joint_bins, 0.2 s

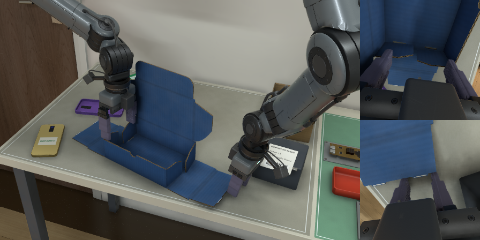R joints -27 34 -30 85 -20 -34 -21, 125 -256 817, 4 17 -99, 98 -21 0, 40. L joints 16 31 -88 93 -37 -58 19, 146 108 875, -2 2 -100, -98 18 2, 94. Torso joints 728. Base. Camera -644 -406 1540, 76 32 -57, 40 -91 3

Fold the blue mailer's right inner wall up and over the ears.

126 133 136 124 110 159 134 109 128 128 128 128 128 128 128 255 128 128 128 128
